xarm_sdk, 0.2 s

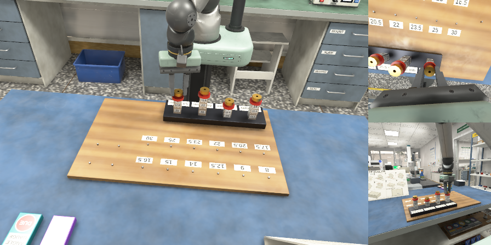R 499 -65 114, 0 0 -100, 20 -98 0, 27. Base. Camera 1186 -27 579, -76 -2 -65, -6 100 5
arm.set_servo_cartesian([499.3, -65.4, 113.7, 180.0, -0.2, 11.8])
arm.set_gripper_position(206)
base.move(0.0, 0.0, 0.0)

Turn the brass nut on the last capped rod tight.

arm.set_servo_cartesian([499.5, -65.7, 113.8, 180.0, -0.2, 12.4])
arm.set_gripper_position(5)
base.move(0.0, 0.1, 0.0)
